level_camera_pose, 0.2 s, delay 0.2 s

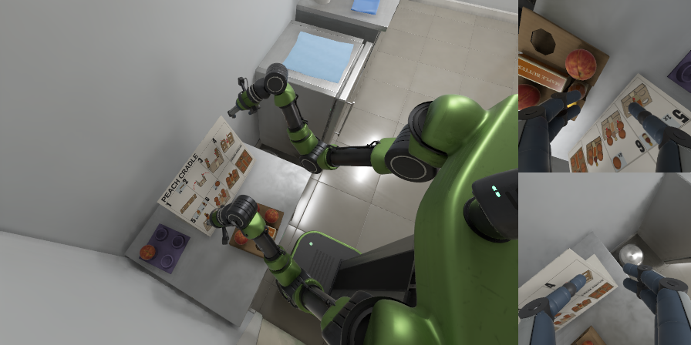R -98 738 621, -30 90 30, 86 12 50, 51, tips 0 -35 145, 12 34 146, -12 33 146. L -159 899 222, -5 99 10, -100 -4 -4, 67, tips 0 42 145, 12 -41 146, -12 -42 147. Base. Camera 1036, -4 90 44, 100 4 0
R475684405470590530586512550051t500500500i500500500m500500500 L460725306495599510400496496067t500500500i500500500m500500500 B500500500

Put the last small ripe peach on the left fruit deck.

R475684405470590530586512550052 L431726300494600496400494503067m500499500
